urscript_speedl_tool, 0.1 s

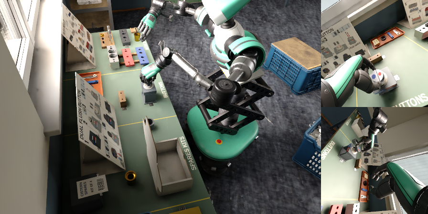R -100 807 1382, -55 81 -20, -3 -26 -97, 23, tips 15 27 124, 24 65 125, 7 66 125, -10 40 66, -21 39 60. L -63 915 1135, -5 98 21, 97 0 25, 23, tips 15 -20 124, 15 -72 126, 6 -45 62, -10 -43 56, -22 -42 50. Base. Camera 1047, 0 70 71, 100 0 0

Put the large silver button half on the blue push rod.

speedl(in_tool([0.000, 0.000, 0.000, 0.00, 0.00, 0.00]), a=5) # right
rq_move(193) # right
set_thumb([0.000, 0.000, 0.000]) # right
set_index([0.000, 0.000, 0.000]) # right
set_middle([0.000, 0.000, 0.000]) # right
set_ring([0.000, 0.000, 0.000]) # right
set_little([0.000, 0.000, 0.000]) # right
speedl(in_tool([0.000, 0.000, 0.000, 0.00, 0.00, 0.00]), a=5) # left
rq_move(233) # left
set_thumb([0.006, 0.057, 0.010]) # left
set_index([-0.003, -0.056, 0.012]) # left
set_middle([0.000, 0.000, 0.000]) # left
set_ring([0.000, 0.000, 0.000]) # left
set_little([0.000, 0.000, 0.000]) # left
set_base([0.000, 0.000, 0.00])
